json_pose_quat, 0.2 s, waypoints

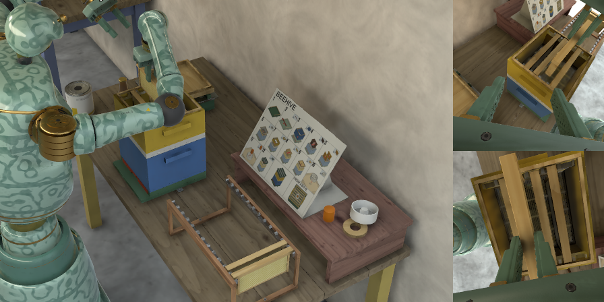R 480 28 397, 0 17 -99, 100 0 0, 17. L 476 250 458, 38 -66 -64, -87 -50 0, 62. Base. Camera -294 -1726 1664, 39 66 -64, 86 -51 0
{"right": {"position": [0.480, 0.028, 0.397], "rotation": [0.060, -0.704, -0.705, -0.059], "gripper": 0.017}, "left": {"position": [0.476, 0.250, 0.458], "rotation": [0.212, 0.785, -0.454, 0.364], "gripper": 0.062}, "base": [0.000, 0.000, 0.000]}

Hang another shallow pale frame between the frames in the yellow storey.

{"right": {"position": [0.481, 0.028, 0.393], "rotation": [0.060, -0.704, -0.705, -0.058], "gripper": 0.001}}
